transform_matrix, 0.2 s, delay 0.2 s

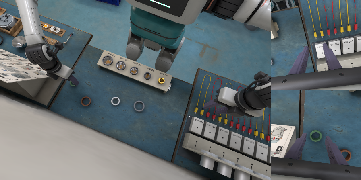R 505 -296 45, 0 0 -100, 0 100 0, 58. L 380 385 163, 0 0 -100, 1 100 0, 43. Base. Camera 600 97 720, -27 -8 -96, -41 91 4
right matrix: -1.000 0.003 0.003 0.505 0.003 1.000 -0.004 -0.296 -0.003 -0.004 -1.000 0.045; gripper: 0.058
left matrix: -1.000 0.010 0.000 0.380 0.010 1.000 0.000 0.385 0.000 0.000 -1.000 0.163; gripper: 0.043
base: 0.000 0.000 0.000

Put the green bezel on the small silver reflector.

right matrix: -1.000 0.003 0.003 0.506 0.003 1.000 -0.004 -0.296 -0.003 -0.004 -1.000 0.027
left matrix: -1.000 0.010 0.000 0.381 0.010 1.000 0.000 0.385 0.000 0.000 -1.000 0.163
